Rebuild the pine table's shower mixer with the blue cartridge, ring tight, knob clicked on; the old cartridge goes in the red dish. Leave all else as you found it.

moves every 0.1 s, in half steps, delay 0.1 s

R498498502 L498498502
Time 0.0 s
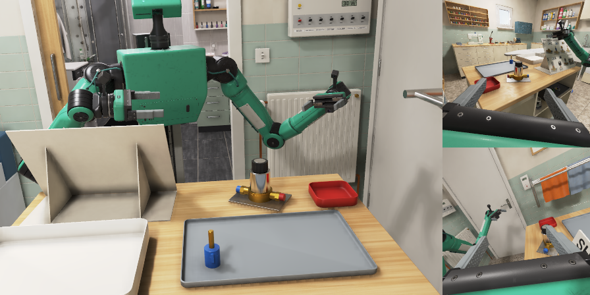C519 R452565539597507522520523405110e339618570 L580591610444507418419514557110e552642701

R498494502 L498494502
R498486502e502488500 L498486502e500488498
R498476502e502476500 L498474502e500474498
R497464504e502466500 L498462502e500464498
R497454504e503458496 L498454502e504458499
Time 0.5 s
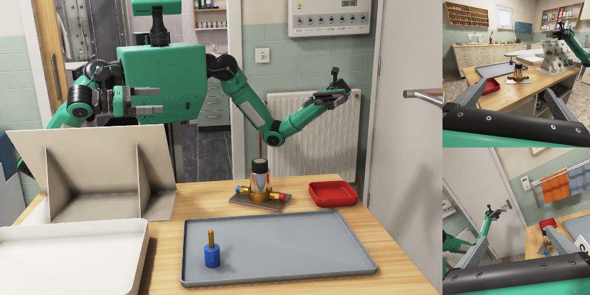C519 R452561539597507522520523405110e339616569 L580587610444507418419514557110e552640701

R498446502e503454494 L500448502e507454497
R498452502e503456496 L500450502e505456497
R498456502e502458498 L498454502e502458498
R498458502e502460498 L498458502e500458500
R498456502e502458498 L498458502e500458500
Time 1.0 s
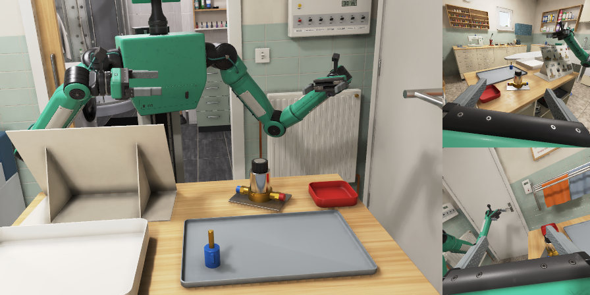C519 R452548539597507522520523405110e339604569 L580574610444507418419514557110e553628700

R498456502e502458498 L498456502e500458498
R498460502e502460500 L498458502e500460498
R498460502e502460500 L498458502e500460498
R498458502e502460500 L498458502e500460498
R498458502e502460500 L498458502e500460498
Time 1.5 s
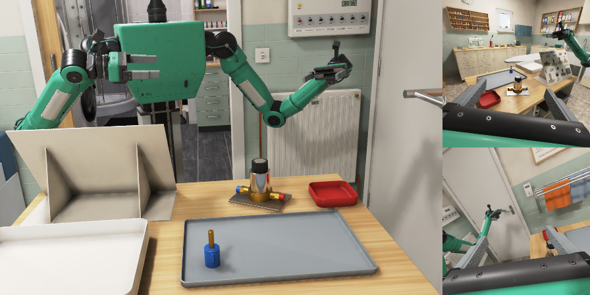C519 R452537539597507522520523405110e339593569 L580563610444507418419514557110e553617700

R498458502e502460500 L500458502e500458498
R498456502e502458498 L500454502e502456500
R498456502e502458498 L497456504e502458500
R497458504e502460500 L497458504e500460498
R497462504e502462502 L498462502e498460498
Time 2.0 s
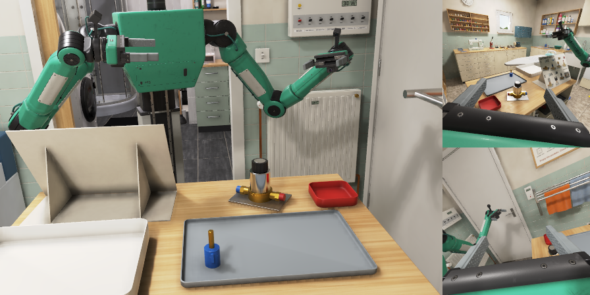C519 R452526539597507522520523405110e339581569 L580552610443507418419514557110e553605701

R498472502e501468506 L498472502e494464499
R498484502e501480504 L498484502e496478499
hold
hold
hold
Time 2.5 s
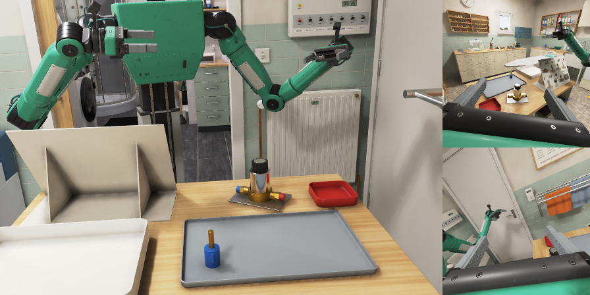C519 R451521539597507522520523405110e339575570 L580547610444507418419514557110e552598701

hold
hold
B501498496
B504489484
B508477466
B512467451
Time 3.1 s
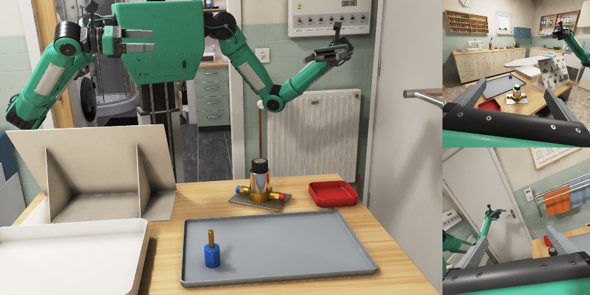C519 R449520539598507520518523404110e335575570 L578547607442506419420514558110e551598697

R483502492 B513461442
B513459440
B512463446
B510472458
B506483474
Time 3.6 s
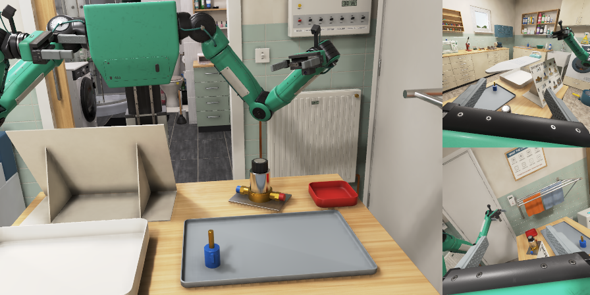C519 R400521524600506500498523403110e298575579 L541547565427507432434514573110e535598660

hold
hold
hold
hold
hold
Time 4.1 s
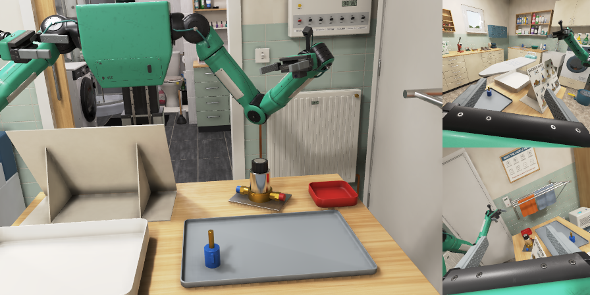C519 R392520524600507495494523403110e290575583 L534547558424506436437514576110e530598653

hold
hold
hold
E501500
E516500
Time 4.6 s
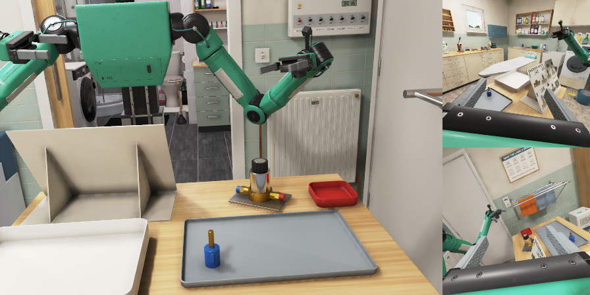C519 R391521523600507495494523403110e290575583 L533547558424507436437514576110e530598653

E544500
E578500
E607500
E623499
E622499
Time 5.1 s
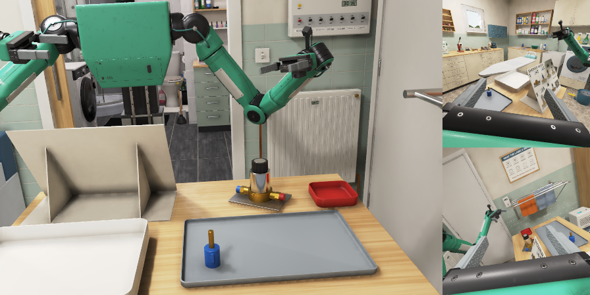C519 R391521523600507495494523403110e290575583 L533547558424507436437514576110e530598653

E604500
E571500
hold
hold
hold
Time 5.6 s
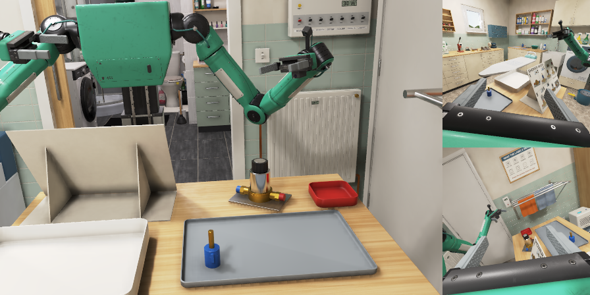C519 R391521523600507495494523403110e290575583 L533547558424507436437514576110e530598653

hold
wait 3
L499498502
L497500497498500499500
L496502492497498495500
L496502486494496492500
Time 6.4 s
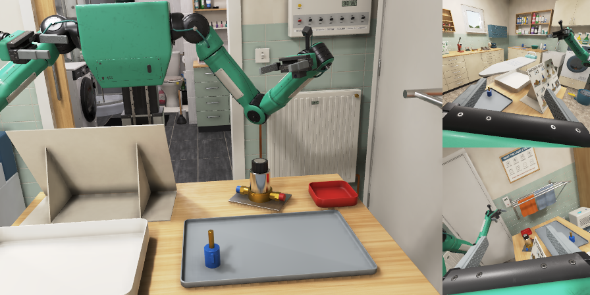C519 R391521523600507495494523403110e290575583 L533547558424507436437515576110e530598652

L495504478492494488500e505496497
L493508471489494485500e507494498
L493512465487494481500e505496494
L492514459485492477500e505496491
L492514454482490472500e505496491
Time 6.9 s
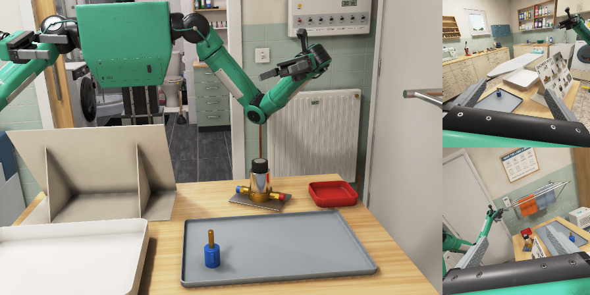C519 R391521524600507495494523403110e290575583 L532549550428510431436529571110e531598651

L492516451480490468500e505496488
L490518447479490463500e505496488
L488520443475490458500e508494488
L485522440473492454500e508494488
L485524440472492450500e506494487
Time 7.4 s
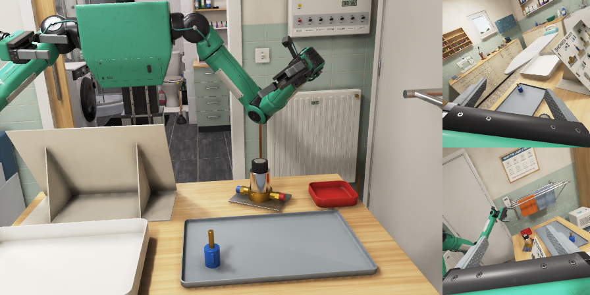C519 R391521523600507495494523403110e290575583 L530555535439517423445561557110e532597649

L484524439470492443500e506494487
L481522439466492435500e507492485
L479518441464494431500e507492485
L478516442462496424500e509490484
L477512444460496417500e511490483
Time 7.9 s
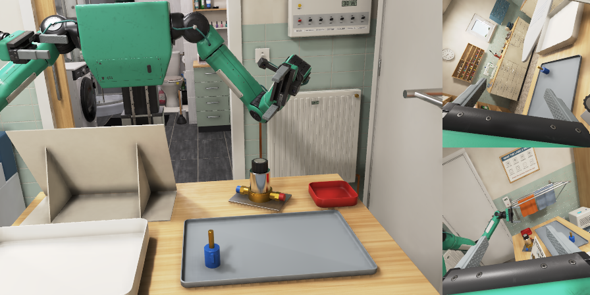C519 R391521523600507495494523403110e290574583 L525562518455522413488594531110e534595645

L477504444457496406500e514486480
L480490446453494395500e518480481
L486472454450492392500e523476483
L493452468452492396500e527472484
L497436479452490402500e531468485
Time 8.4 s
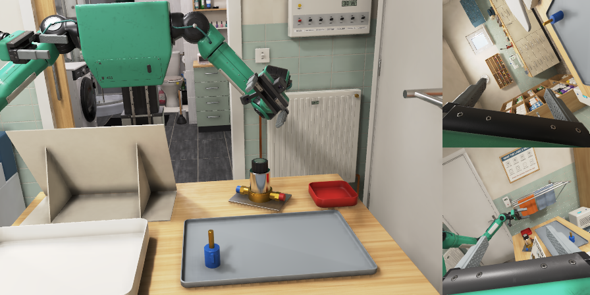C519 R391521523600507495494523403110e290574583 L520561503477514404569572494110e539590641

L496422489453492407500e533462486
L488418498454494412500e533460489
L479416506453496413500e533458492
L466420516453500413500e534456494
L454428524455504414500e532454496
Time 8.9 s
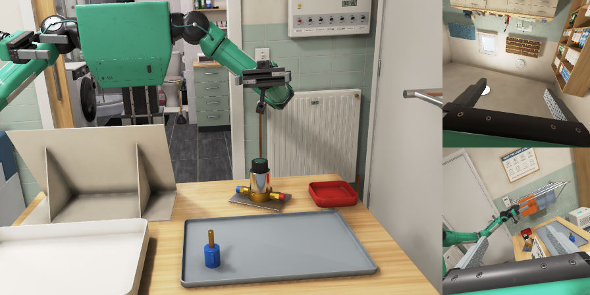C519 R391521523600507495494523403110e290575583 L518542499484485402598486486110e548580639

L441442529456506413500e532452496
L433462532459510413500
L429482537462514412500
L425500542463518411500e528450500
L424516546467522412500e527450499
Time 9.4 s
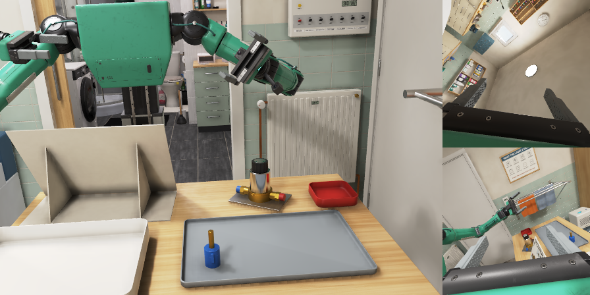C519 R391521523600507495494523403110e290575583 L502529507456471415554416501110e557567639

L429534547473524417500e523452498
L435548549481526421500e521452497
L442556553487528426500e518454497
L452564554496530431500e517456496
L465568554503528434500e515456494
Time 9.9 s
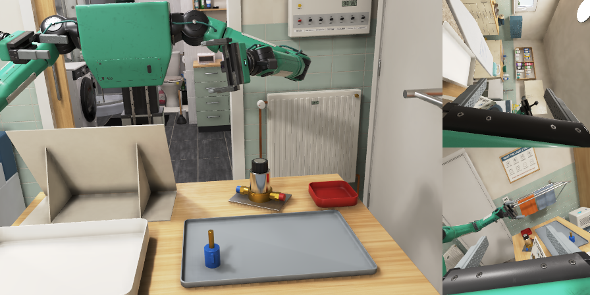C519 R391521523600507495494523403110e290575583 L483540520425500434483403519110e563554640

L480570554508522438500e514458499
L497570550512516439500e511462496
L512566547515510442500
L526558540514504446500
L540550534513498448500
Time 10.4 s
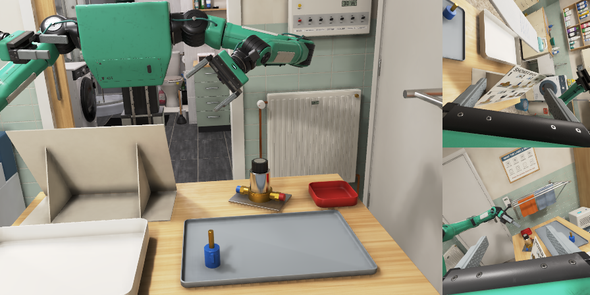C519 R391521523600507495494523403110e290575583 L480559533428549451436426520110e567541640

L549542529513492451500
L557532525510488454500e504472501
L558524521508486457500e506470502
L561514518504484461500
L558508515501482464500
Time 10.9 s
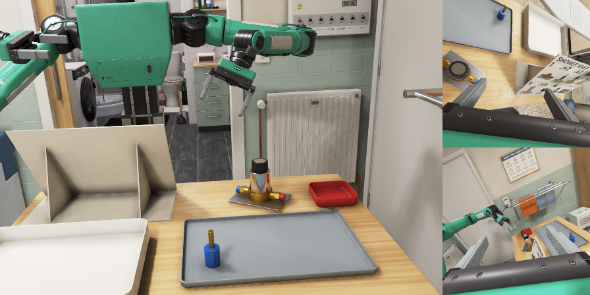C519 R391521523600507495494523403110e290574583 L494570540462580454408461508110e569533642

L556502514502482467500
L552496510500482472500e501486498
L548494509498484475500
L540490508497486479500
L533490507496488483500
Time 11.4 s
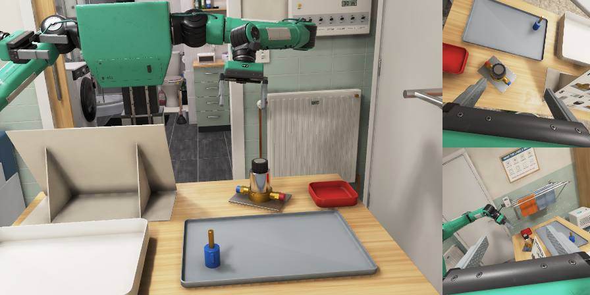C519 R391521523600507495494523403110e290574583 L509571543494586450401488492110e570528644

L526490506496490486500
L519492506498492490500
L512494505498494493500
L505496504
hold
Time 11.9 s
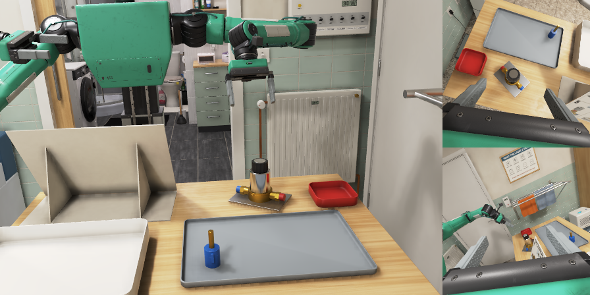C519 R391521523600507495494523403110e290575583 L516569544508585448401499484110e570527646

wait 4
L497496503
hold
hold
hold
L500516487
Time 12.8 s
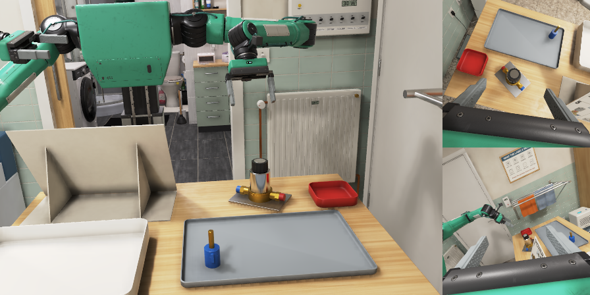C519 R391521523600507495494523403110e290575583 L516569544509585448401500484110e570527646

L503536471
L505554460e493528465
L506564455
L506566458
L507568464
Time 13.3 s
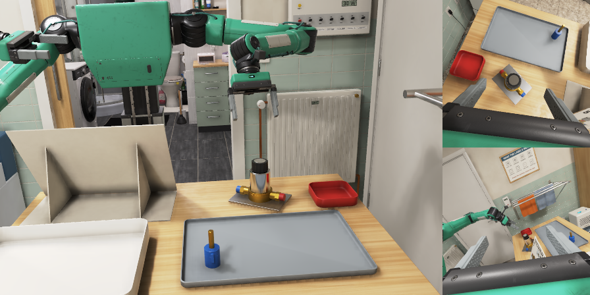C519 R391521523600507495494523403110e290574583 L518580536508585448401500484110e569532640

L504558477
L500542487
L498522496
hold
hold
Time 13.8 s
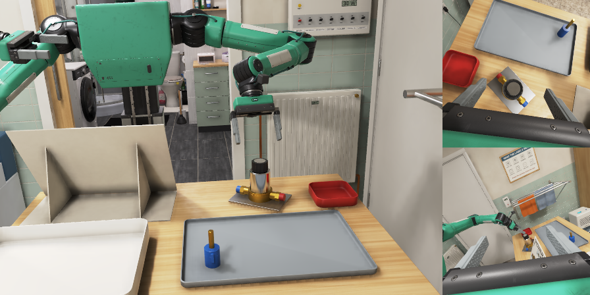C519 R391521523600507495494523403110e290574583 L519594529508585448401500484110e567539635

hold
L501524498500500500460
L502550494
L501566493
L500566494
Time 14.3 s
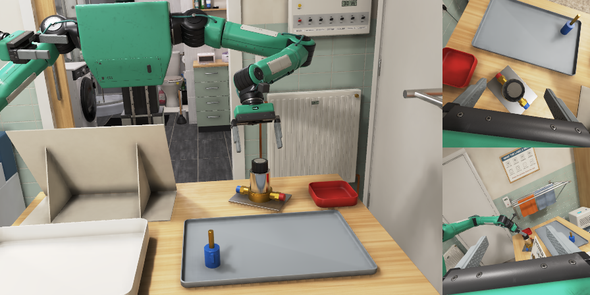C519 R391521524600507495494523403110e290575583 L519600529509585448401500484110e566541635

L501552498
L499536502
L497516503
hold
hold
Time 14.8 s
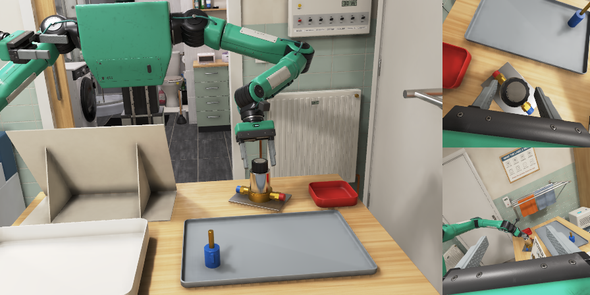C519 R391521523600507495494523403110e290574583 L519612528508585448401500484070e565547633

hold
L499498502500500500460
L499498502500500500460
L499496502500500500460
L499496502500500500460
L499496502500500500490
